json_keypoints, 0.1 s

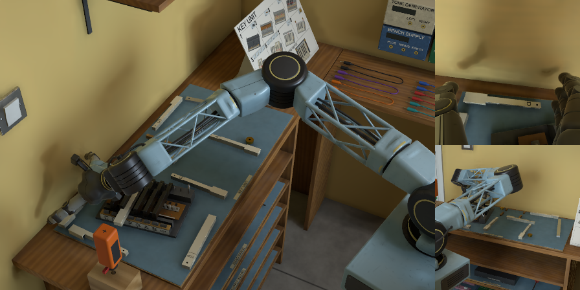R 891 441 72, 76 12 -63, 26 -96 12, 152, tips 0 -105 168, 30 103 171, 0 103 170, -30 103 170. Camera -124 1021 1223, 49 -57 -67, -76 -65 0
{"arm": {"points": [799.4, 425.7, 148.0, 869.0, 523.3, 61.7, 913.1, 358.0, 82.3], "thumb": [0.0, -105.0, 167.7], "index": [30.3, 102.6, 170.8], "middle": [0.0, 102.8, 170.4], "ring": [-30.3, 103.3, 169.9]}}

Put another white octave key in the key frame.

{"arm": {"points": [799.4, 425.8, 145.5, 869.2, 523.3, 59.2, 913.0, 358.0, 79.9], "thumb": [0.0, -105.5, 168.2], "middle": [0.0, 102.3, 170.6]}}
